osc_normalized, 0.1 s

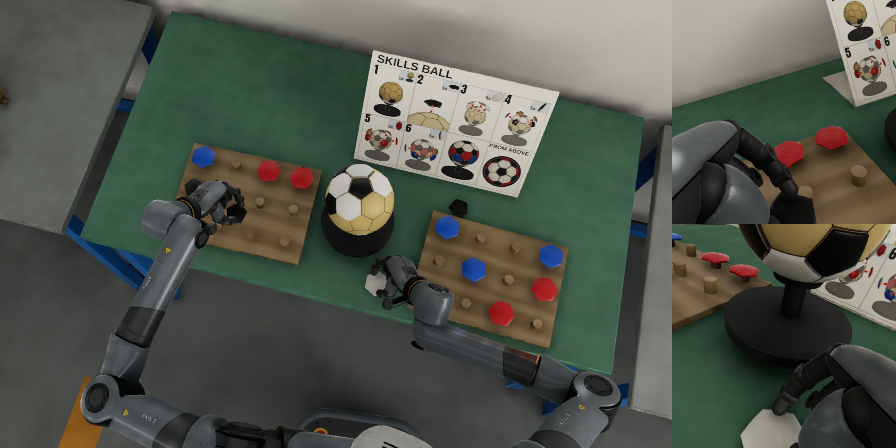R 497 18 799, -13 40 -91, 98 19 -6, 19, tips 15 22 123, 26 72 125, 6 44 65, -13 41 58. L 587 368 907, -2 -40 -91, -100 6 0, 12, tips 16 -27 123, 25 -65 125, 6 -45 63, -14 -42 56. Base. Camera 103 66 2334, 32 5 -95, 14 -99 0

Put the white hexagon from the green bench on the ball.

[0.000, 0.000, 0.000, 0.000, 0.000, 0.000, 0.90, -0.003, -0.032, 0.010, 0.003, 0.032, 0.012, 0.000, 0.006, -0.007, 0.000, 0.000, 0.000, 0.000, 0.000, 0.000, 0.000, 0.000, 0.000, 0.99, 0.000, 0.000, 0.000, 0.000, 0.000, 0.000, 0.000, 0.000, 0.000, 0.000, 0.000, 0.000, 0.000, 0.000, 0.000]
